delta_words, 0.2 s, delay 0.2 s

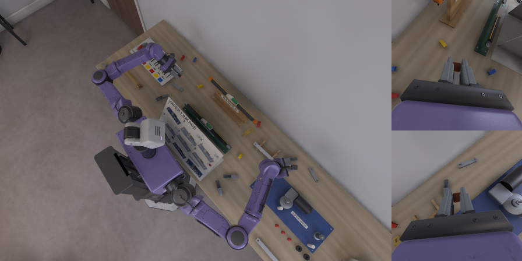R 479 1192 176, 72 68 13, 18 0 -98, 19. L -119 1198 744, 63 68 -37, -51 0 -86, 19. Base. Camera 2102, -1 95 31, 100 1 0

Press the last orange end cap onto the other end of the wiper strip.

R left 45 up 11 away 22 ccw 21 close 19 L right 19 down 5 near 115 tipnear 1 cw 16 close 19 B500500500
